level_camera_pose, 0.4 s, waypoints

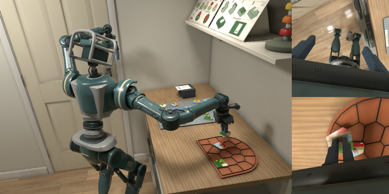R 392 751 1039, 19 98 7, 38 -1 -93, 11. L -291 445 1622, 0 100 0, 86 0 -51, 110. Base. Camera 834, -3 44 90, 100 7 0
R598688510519598507538499407011 L427611656500600500586500449110 B500500500

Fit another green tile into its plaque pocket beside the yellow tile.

R592690488520598502518499402000
